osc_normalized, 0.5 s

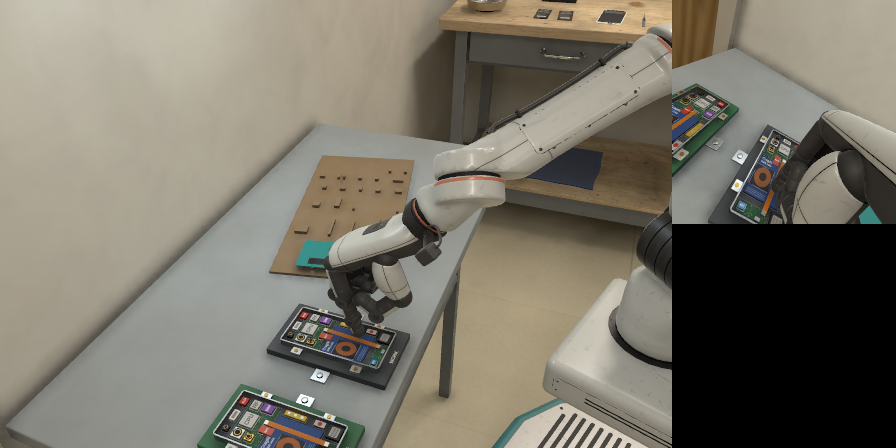R 381 429 47, -4 14 -99, 95 31 1, 0, tips 30 63 114, 24 68 177, 9 62 105, -14 57 94, -32 55 85. Base. Camera -74 927 706, 58 -58 -57, -74 -67 -5

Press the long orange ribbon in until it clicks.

[-0.007, -0.002, -0.047, 0.001, 0.016, 0.001, 1.00, 0.000, 0.000, 0.000, 0.000, 0.000, 0.000, 0.000, 0.000, 0.000, 0.000, 0.000, 0.000, 0.000, 0.000, 0.000, 0.000, 0.000, 0.000]
